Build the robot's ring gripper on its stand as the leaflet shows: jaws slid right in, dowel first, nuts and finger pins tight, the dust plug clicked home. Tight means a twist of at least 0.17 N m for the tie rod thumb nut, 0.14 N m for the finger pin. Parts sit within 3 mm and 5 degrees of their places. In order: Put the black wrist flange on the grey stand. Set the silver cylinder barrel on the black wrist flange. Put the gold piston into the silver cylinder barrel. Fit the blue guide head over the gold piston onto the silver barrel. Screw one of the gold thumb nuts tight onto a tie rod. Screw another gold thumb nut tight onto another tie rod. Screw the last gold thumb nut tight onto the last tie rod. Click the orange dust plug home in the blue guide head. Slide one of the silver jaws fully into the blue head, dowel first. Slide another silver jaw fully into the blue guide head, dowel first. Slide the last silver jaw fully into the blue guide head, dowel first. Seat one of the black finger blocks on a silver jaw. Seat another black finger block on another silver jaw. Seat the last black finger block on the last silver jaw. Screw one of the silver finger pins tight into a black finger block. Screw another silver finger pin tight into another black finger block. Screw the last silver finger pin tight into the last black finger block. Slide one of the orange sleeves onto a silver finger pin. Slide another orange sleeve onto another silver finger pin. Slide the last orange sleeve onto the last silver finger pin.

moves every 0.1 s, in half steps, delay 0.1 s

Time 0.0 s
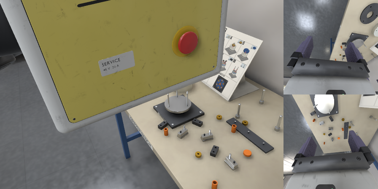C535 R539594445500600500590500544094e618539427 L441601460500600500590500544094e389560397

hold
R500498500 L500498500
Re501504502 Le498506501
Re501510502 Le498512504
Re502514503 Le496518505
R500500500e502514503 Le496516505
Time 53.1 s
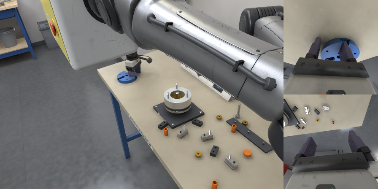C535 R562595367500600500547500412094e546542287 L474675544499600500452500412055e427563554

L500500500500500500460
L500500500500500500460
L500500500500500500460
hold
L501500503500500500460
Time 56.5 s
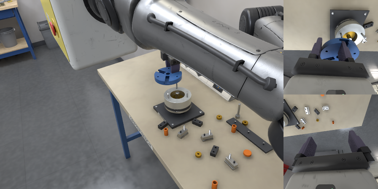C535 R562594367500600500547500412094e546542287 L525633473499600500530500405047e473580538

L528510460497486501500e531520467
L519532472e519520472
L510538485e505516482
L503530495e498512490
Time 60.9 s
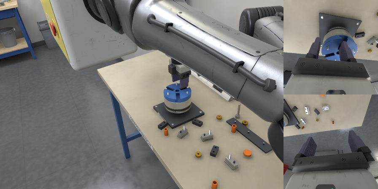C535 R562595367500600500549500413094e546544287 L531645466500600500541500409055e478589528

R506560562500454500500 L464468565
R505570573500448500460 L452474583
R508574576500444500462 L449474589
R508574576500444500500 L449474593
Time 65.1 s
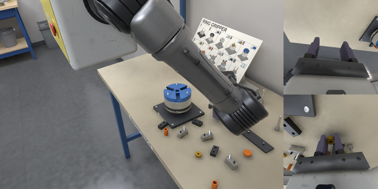C535 R568671437500600500575500566021e555599360 L494622531500600500541500409060e422548557

R450434517500444500500
R441424523499430502500
R435422525499424502500
R433420524499422502500
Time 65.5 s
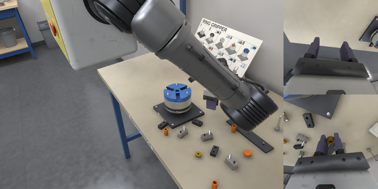C535 R559658440500600500546500589021e560595360 L494622531500600500541500409060e422548557

R432420523499422502500
R433422524499424502500
R441432523500428500500
R450448519500434500500
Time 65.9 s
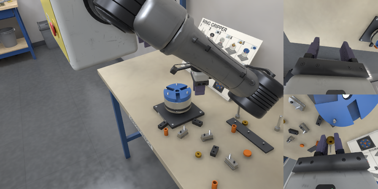C535 R546641444500600500493500600021e565589365 L494622531500600500541500409060e422548557

R460482515499452502500
R471512512499470502500
R483530507500486500500
R493530501
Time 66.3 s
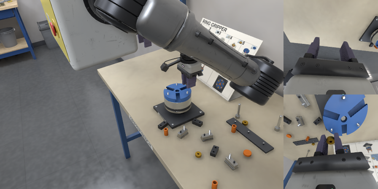C535 R537637448500600499458501591021e567586372 L494622531500600500541500409060e422548557

R500520500
R501508498500500500500
hold
hold
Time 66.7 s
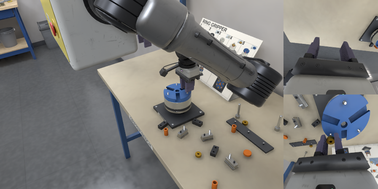C535 R536641448500600499455500590021e566588372 L494622531500600500541500409060e422548557

R502500501
R502504501
R503506504
R502510501
R502510501
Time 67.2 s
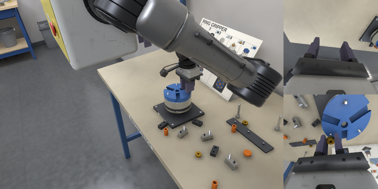C535 R536642448500600499456501590021e566588372 L494622531500600500541500409060e422548557

R500510500
R500510500
R500510500
R500512500
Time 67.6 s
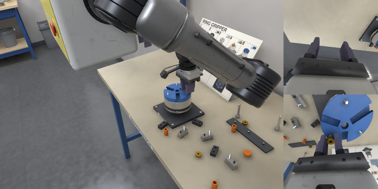C535 R536643448500600499456501590021e565589372 L494622531500600500541500409060e422548557

hold
hold
hold
R501502503500542500500
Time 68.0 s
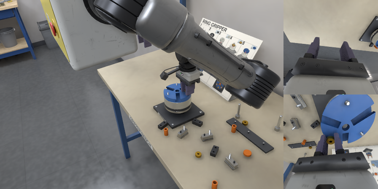C535 R536645448500600499456501590021e565589372 L494622531500600500541500409060e422548557

R501502503500584500500
R501502503501606498500
R501502503501606498500
R501502503500608500500
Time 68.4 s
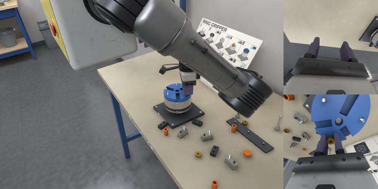C535 R536645448500600499510501599021e561594370 L494622531500600500541500409060e422548557

R501502503500608500500
R500502504501608498500
R500502504501608498500
R500502504501608498500
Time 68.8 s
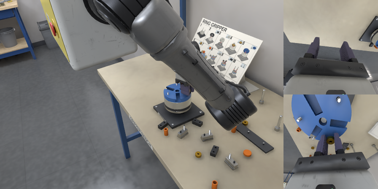C535 R536645448500600499576500565021e552602368 L494622531500600500541500409060e422548557

R502502505501608498500
R502502505501608498500
R502502505503608499500
R502502505503608499500
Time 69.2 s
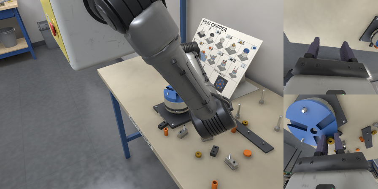C535 R536645448500600499600500494021e540610367 L494622531500600500541500409060e422548557

R502502505501608498500
R502502505501608498500
R503502504501608498500
R504502505501608498500
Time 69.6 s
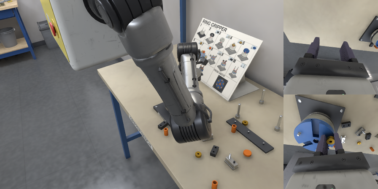C535 R536645448500600499568499427021e526616369 L494622531500600500541500409060e422548557

R504502505501608498500
R504502505501608498500
R503502504501602498510
R504502502501568498500
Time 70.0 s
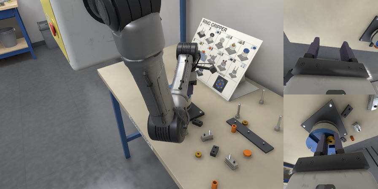C535 R536645448500600499499499400021e510620374 L494622531500600500541500409060e422548557

R504502502501528498500
hold
hold
hold
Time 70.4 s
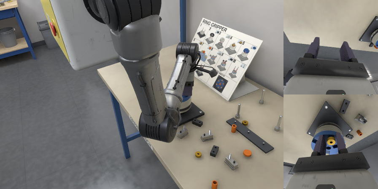C535 R536645448500600500478500402031e504620376 L494622531500600500541500409060e422548557

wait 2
R500500500500456500500e538496484
R499500502500412500500
R503498499500390500500
R500498500502388501500
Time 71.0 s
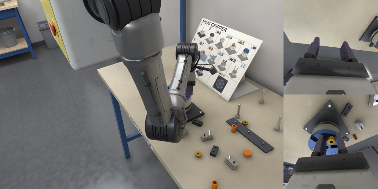C535 R536645448501600500508500400031e510619373 L494622531500600500541500409060e422548557

R498500499499388502500
R501500498499390502500
R500500500499392502500
R500500500500390500500
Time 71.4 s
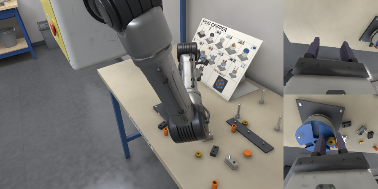C535 R536645448501600500577500436031e526616369 L494622531500600500541500409060e422548557

R500500500500390500500
R500498500500390500500
R500498500499392502500
R500500500499392502500
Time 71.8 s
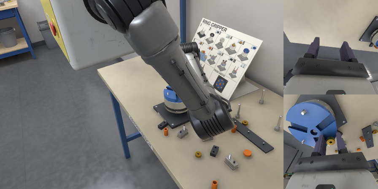C535 R536645448501600500599499510031e541609367 L494622531500600500541500409060e422548557

R502500501499390502500
R500500500500390500500
R500500500502390501500
R500500500499390502500
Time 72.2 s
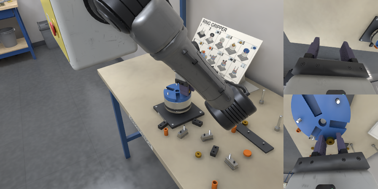C535 R536645448501600500563500578031e553601368 L494622531500600500541500409060e422548557

R500498500499390502500
R500498500500390500500
R500500500500390500500
R500500500499390502500
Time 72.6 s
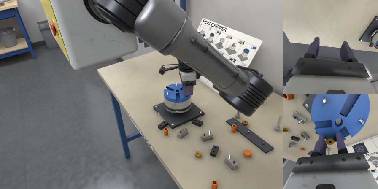C535 R536645448500600500488500599031e562592371 L494622531500600500541500409060e422548557

R500500500499390502500
R500500500500392500500
R500500500500392500500
R500498500500390500500
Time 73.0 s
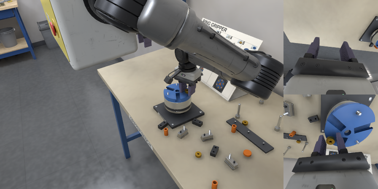C535 R536645448500600500421500562031e569583375 L494622531500600500541500409060e422548557

R502498501499390502500
R500500500499394502500
R500500500500414500500
R500500500500434500500
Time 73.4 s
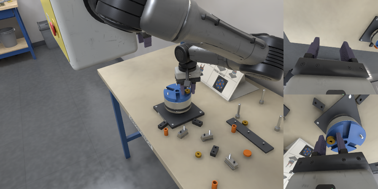C535 R536645448500600499401500488031e574574380 L494622531500600500541500409060e422548557

R499498502500446500500e516460526
R498498504501450503468e526410563
R502498501500466500500e521406567
R504498500500486500500
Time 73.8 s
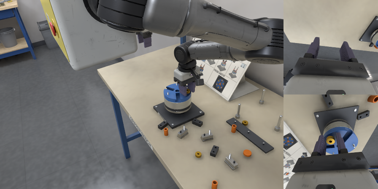C535 R536645448500600500415500447031e578564387 L494622531500600500541500409060e422548557

hold
hold
hold
hold
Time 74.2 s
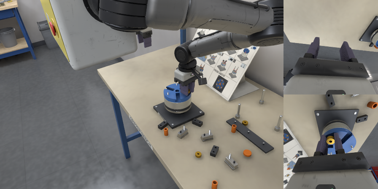C535 R536645448500600500418500442022e579558392 L494622531500600500541500409060e422548557

hold
hold
R502500501500544500500
R502500501500588500500
R502500501500608500500
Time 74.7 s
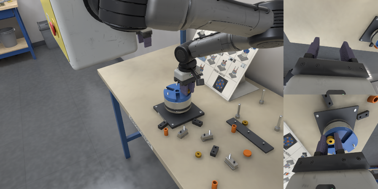C535 R536645448500600500408500460021e579559391 L494622531500600500541500409060e422548557

R502500501500608500500
R500500500500610500500
R500500500500610500500
R500500500500610500500
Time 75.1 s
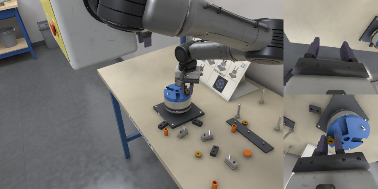C535 R536645448500600500407500537021e577567384 L494622531500600500541500409060e422548557

R500500500500612500500
R500500500500610500500
R499500502500610500500
R499500502500610500500
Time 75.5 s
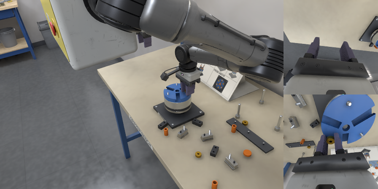C535 R536645448500600500461500592021e573576378 L494622531500600500541500409060e422548557

R499500502500612500500e478538482
R499500502500610500500
R498500504500610500500
R498502504500610500500
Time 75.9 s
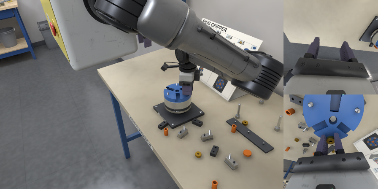C535 R536645448500600500538500592021e569585374 L494622531500600500541500409060e422548557

R498502504500610500500
R498502504502610501500
R500502504502610501500
R500502504500610500500
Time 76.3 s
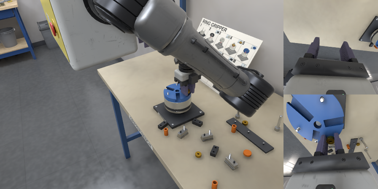C535 R536645447500600500593500537021e561593370 L494622531500600500541500409060e422548557

R500502504501610498500
R500502504501610498500
R502502505503610499500
R502502505503612499500e448536495
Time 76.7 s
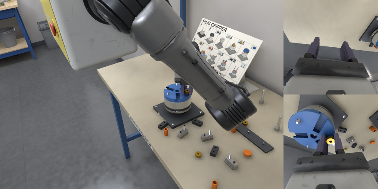C535 R536645447500600499592500460021e551602368 L494622531500600500541500409060e422548557

R502502505501612498500
R503502504501610498500
R503502504501610498500
R503502504501610498500
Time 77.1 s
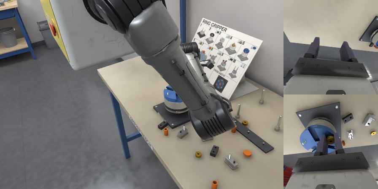C535 R536645448500600500535500407021e540610367 L494622531500600500541500409060e422548557

R503502504500604500510
R504502502500568500500e461514506
R504502502501528498500
hold
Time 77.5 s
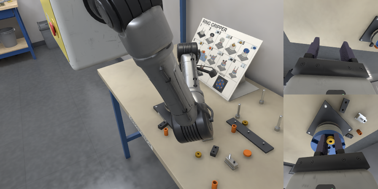C535 R536645448500600499476499403026e527615368 L494622531500600500541500409060e422548557

hold
hold
hold
hold
hold
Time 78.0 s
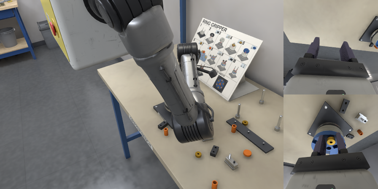C535 R536645448501600500476500403031e527615368 L494622531500600500541500409060e422548557

R499500502500456500500
R500500500500410500500
R503498499500390500500
R501498498499390502500
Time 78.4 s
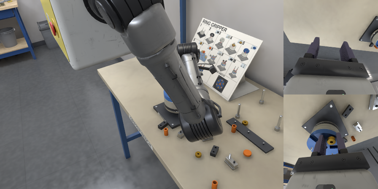C535 R536645448501600500516500401031e533613368 L494622531500600500541500409060e422548557

R500500500499390502500
R500500500500390500500e567460501
R500500500500390500500
R501500498499390502500
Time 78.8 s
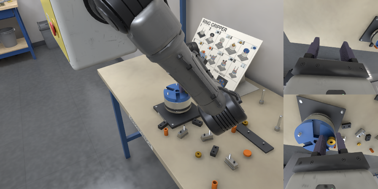C535 R536645448501600500582499442031e546606367 L494622531500600500541500409060e422548557

R500500500499390502500
R502500501500390500500
R502500501500390500500
R500498500499390502500
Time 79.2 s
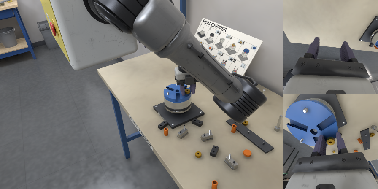C535 R536645448501600500598499518031e557597369 L494622531500600500541500409060e422548557

R500498500499390502500
R500500500500390500500
R500500500500392500500
R500500500500390500500
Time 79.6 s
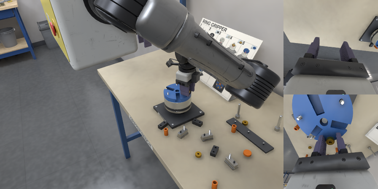C535 R536645448500600500556500583031e565589372 L494622531500600500541500409060e422548557

R500500500500390500500
R500500500499390502500
R499498502499390502500
R499498502500390500500e525452529
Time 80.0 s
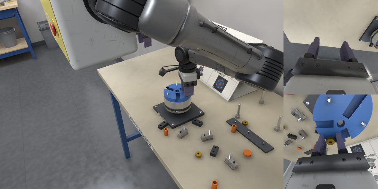C535 R536646448500600500481500598031e571581376 L494622531500600500541500409060e422548557

R500500500500390500500
R501500498500390500500
R500500500500390500500
R500498500499390502500
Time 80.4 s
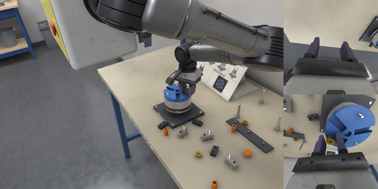C535 R536645448500600500416500555031e576571382 L494622531500600500541500409060e422548557

R502498501499390502500
R502500501500390500500
R500500500500390500500
R498500499500398500468
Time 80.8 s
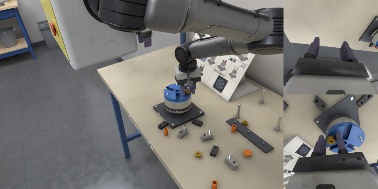C535 R536646448500600500402500479031e578562388 L494622531500600500541500409060e422548557

R500498500500436500500
hold
hold
R500500500500500500500
